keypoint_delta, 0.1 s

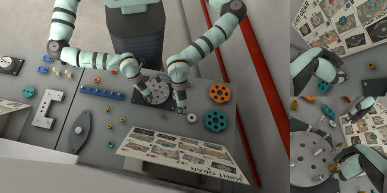R -20 880 341, 2 100 -5, 61 -5 -79, 24, tips 12 21 104, 20 58 105, 5 58 106. L 117 813 266, 0 100 1, -31 -1 95, 24, tips 13 -21 105, 20 -58 105, 5 -57 105. Base. Camera 924, -3 93 36, 100 3 0

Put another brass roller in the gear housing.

R499489500497499504503499497t500500500i500500500m500499500 L500500500501500496498500504t500500500i500500500m500500500 B500500500
